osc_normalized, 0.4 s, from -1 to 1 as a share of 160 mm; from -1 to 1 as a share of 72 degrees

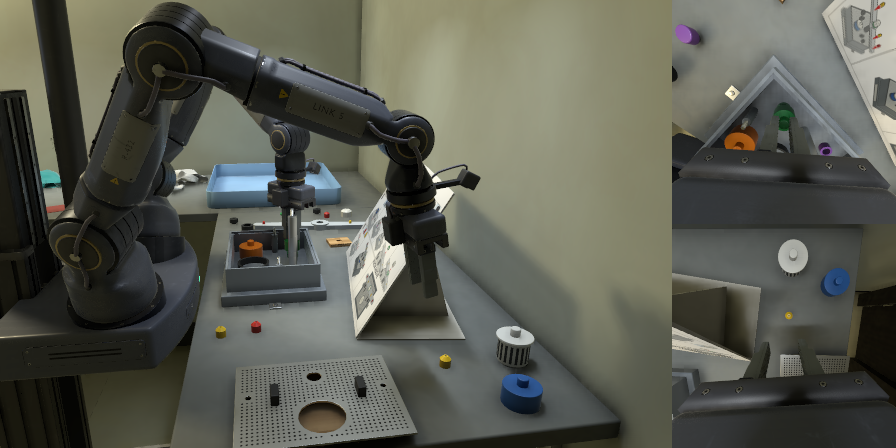R 555 -343 145, 19 2 -98, 10 -100 0, 40. L 391 95 82, 0 0 -100, 64 -76 0, 14. Base. Camera 309 -995 451, 16 94 -30, 99 -17 1

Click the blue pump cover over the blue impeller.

[0.451, -0.517, -0.092, -0.005, -0.028, -0.163, 0.27, 0.000, 0.000, 0.000, 0.000, 0.000, 0.000, 0.99, 0.000, 0.000, 0.000]
